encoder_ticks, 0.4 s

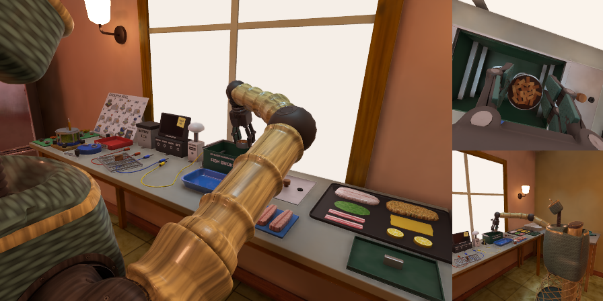R joints 111 5 79 58 96 81 53, 969 113 1017, 35 -1 -94, -2 -100 0, 59. Torso joints 466. Camera -52 -444 1335, 80 51 -31, 55 -84 3
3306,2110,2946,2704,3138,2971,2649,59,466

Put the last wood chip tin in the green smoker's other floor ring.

3301,2114,2943,2713,3135,2964,2655,57,466
